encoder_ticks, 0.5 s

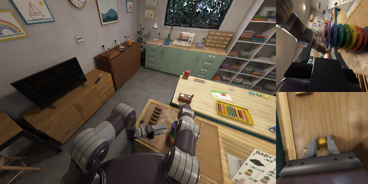R joints 37 91 13 29 -30 49 -76, 437 -577 32, -20 -32 -93, -85 52 1, 35. L joints -42 38 50 94 -48 -90 -90, 279 -227 300, 1 -100 -1, -1 1 -100, 70. Torso joints 792. Base. Camera 24 -15 932, 71 -10 -69, -14 -99 0
2468,3086,2196,2373,1710,2611,1188,35,1576,2475,2613,3112,1501,1023,1023,70,792,0,0,2048

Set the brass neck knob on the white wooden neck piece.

2466,2954,2266,2458,1700,2591,1206,0,1576,2475,2613,3113,1501,1021,1022,70,792,0,0,2048
